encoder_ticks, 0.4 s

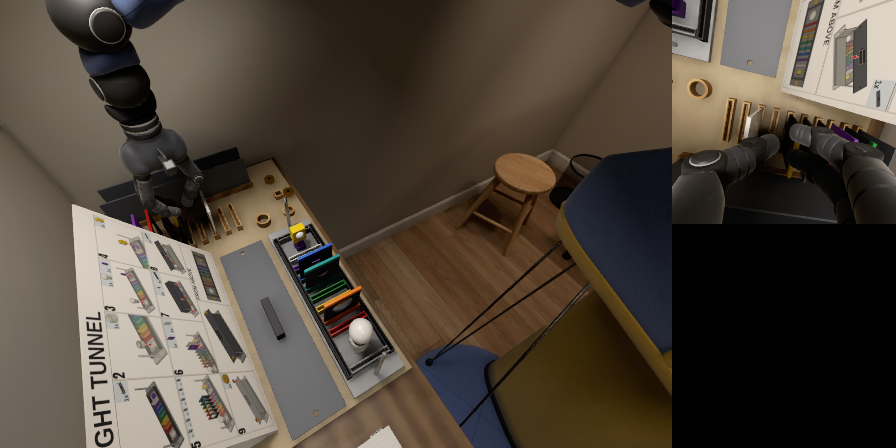R joints 102 48 -119 91 -67 7 101, 826 -410 157, 4 3 -100, 85 52 5, 9, tips 0 -16 177, 15 15 178, -15 15 178. Torso joints 835. Base. Camera 549 94 663, -9 -62 -78, -99 13 1
3213,2598,693,3084,1285,2132,3194,9,0,-16,177,15,15,178,-15,15,178,835,0,0,2048

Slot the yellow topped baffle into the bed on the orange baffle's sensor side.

3180,2576,706,3012,1290,2125,3264,9,0,-17,176,15,15,178,-15,15,178,835,0,0,2048
